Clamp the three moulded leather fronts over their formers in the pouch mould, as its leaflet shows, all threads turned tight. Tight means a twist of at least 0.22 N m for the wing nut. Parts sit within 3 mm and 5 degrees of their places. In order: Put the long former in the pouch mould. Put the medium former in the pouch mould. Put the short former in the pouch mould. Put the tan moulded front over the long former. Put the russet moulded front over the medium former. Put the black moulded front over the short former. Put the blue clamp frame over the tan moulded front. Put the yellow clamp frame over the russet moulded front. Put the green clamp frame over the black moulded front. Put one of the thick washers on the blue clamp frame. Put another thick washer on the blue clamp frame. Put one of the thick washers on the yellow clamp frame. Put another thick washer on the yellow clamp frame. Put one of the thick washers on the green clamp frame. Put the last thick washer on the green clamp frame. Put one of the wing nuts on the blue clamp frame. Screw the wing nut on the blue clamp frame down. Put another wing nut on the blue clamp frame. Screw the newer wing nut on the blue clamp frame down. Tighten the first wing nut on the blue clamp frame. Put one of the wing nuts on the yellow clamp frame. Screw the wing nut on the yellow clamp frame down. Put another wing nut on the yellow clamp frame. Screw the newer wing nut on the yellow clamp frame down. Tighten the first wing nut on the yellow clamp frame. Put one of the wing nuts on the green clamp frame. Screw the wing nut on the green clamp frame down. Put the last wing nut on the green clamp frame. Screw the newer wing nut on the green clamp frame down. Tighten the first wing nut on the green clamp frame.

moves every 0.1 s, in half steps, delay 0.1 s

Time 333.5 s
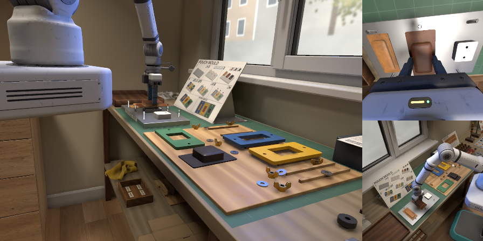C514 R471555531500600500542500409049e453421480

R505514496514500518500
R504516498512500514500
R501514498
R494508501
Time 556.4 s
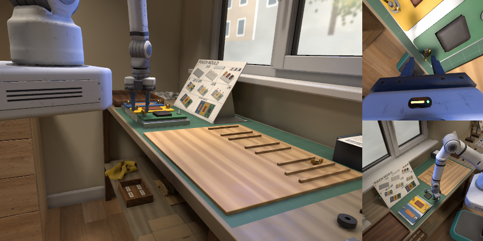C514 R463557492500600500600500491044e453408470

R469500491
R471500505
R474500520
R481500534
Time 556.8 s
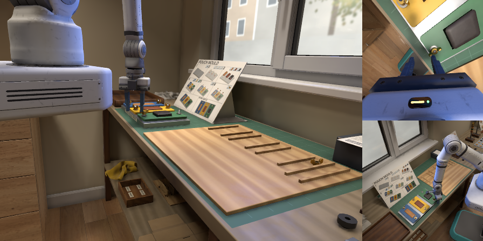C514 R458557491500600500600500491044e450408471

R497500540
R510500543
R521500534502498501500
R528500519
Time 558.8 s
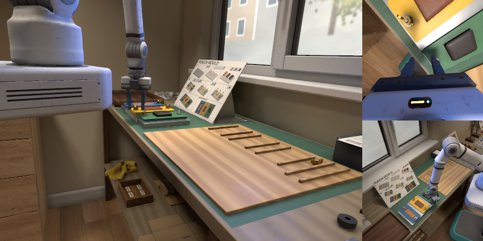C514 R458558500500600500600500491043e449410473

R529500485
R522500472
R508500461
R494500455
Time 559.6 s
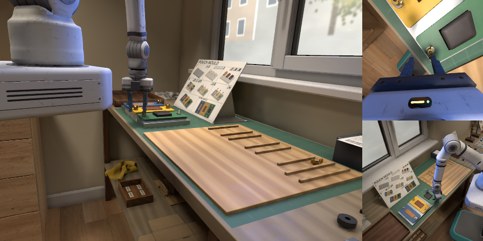C514 R460558490500600500600500491044e452408470

R474500523
R483500535
R499500540
R511500541
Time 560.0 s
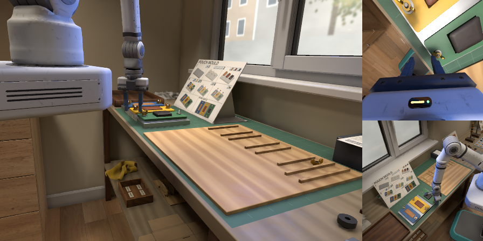C514 R456558495500600499600500491044e448409472

R524500531
R531500516
R530500498
R529500485
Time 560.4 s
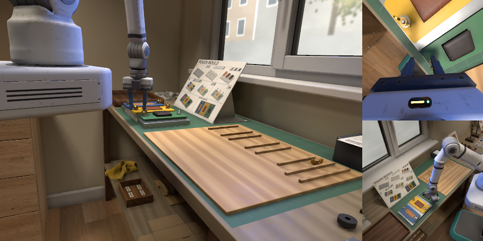C514 R460558500499600499600501491043e450411473

R519500469
R508500461
R493500457
R482500461
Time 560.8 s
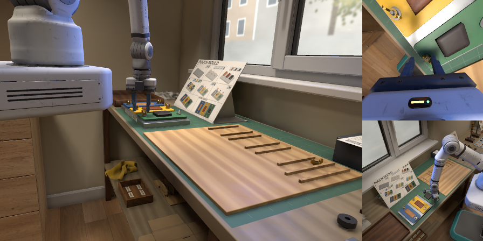C514 R463558494500600501600501492044e453410471

R473500476
R468500493
R469500511
R473500525
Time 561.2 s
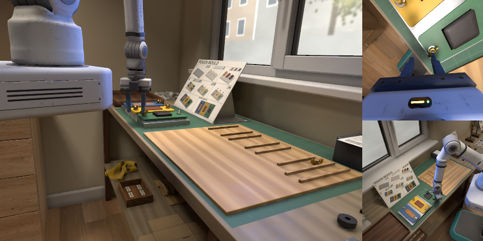C514 R458558491500600500600500491044e451409471

R486500535
R499500540
R513500538
R524500531
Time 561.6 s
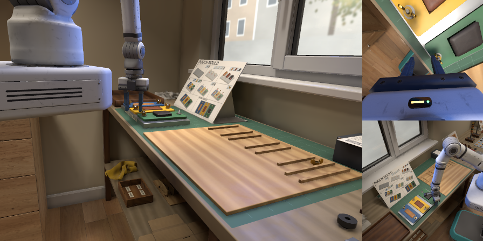C514 R456558498500600499600500491044e448410473

R530500513
R532500497
R529500482
R520500467
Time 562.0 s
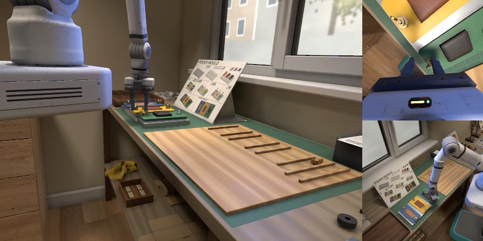C514 R462558500499600500600501491043e451411473

R505500458
R493500457
R492500471
hold
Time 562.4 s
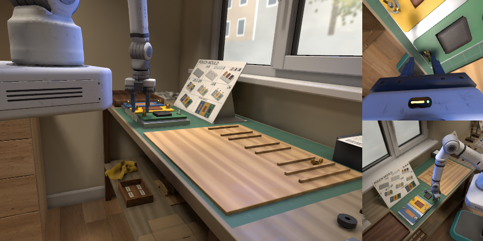C514 R463558493500600500600501492044e454410471

hold
hold
R508476493500500500503
R522456484
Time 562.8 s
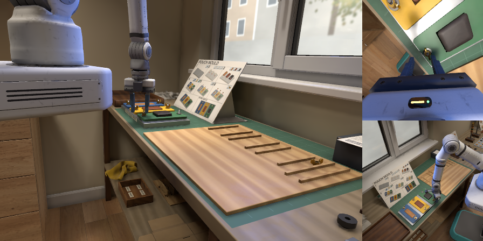C514 R462558491500600500600500491044e454409471

R550462465500498500500
R576486448500496500500
R591498439500494500500
R592500437500494500500
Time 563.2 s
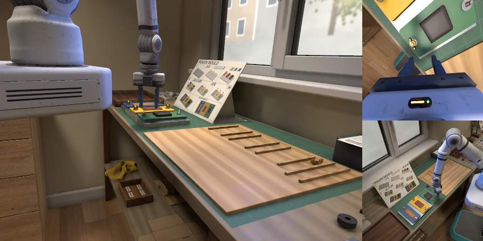C514 R474552483499600500600501493047e460404463

R590500436498494499500
R590500436498494499500
R592500437498494499500
R593500435500494500500
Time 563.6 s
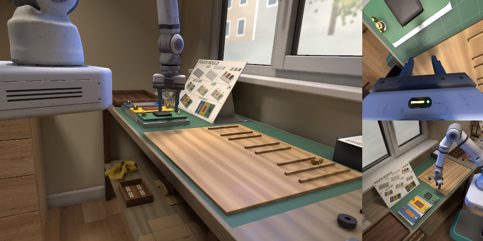C514 R493552470499600500600501498047e474404453

R592500437500494500500
R592500437498494499500
R592498437498494499500
R592498437500494497500
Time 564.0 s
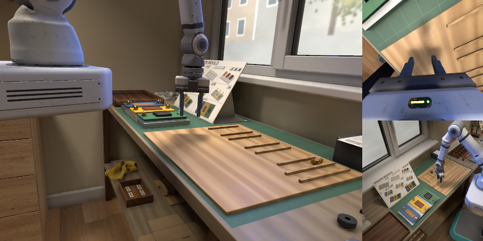C514 R512552457499600500600501502047e486405441

R590500436500494497500
R589500437498494499500
R589500437498494499500
R590500436500494500500
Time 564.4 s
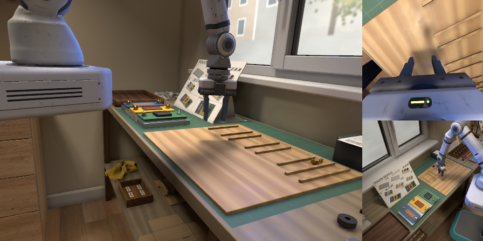C514 R531552443499600500600501507047e495408430

R590500436500494500500
R592498437498494499500
R591498439498494499500
R591498439
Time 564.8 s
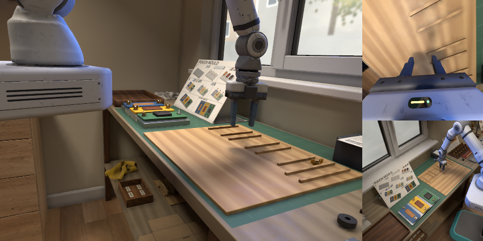C514 R548552431499600500599501511047e503413419

R589500437500496500500
R589500437498494499500
R589500437498494499500
R589500437500494497500
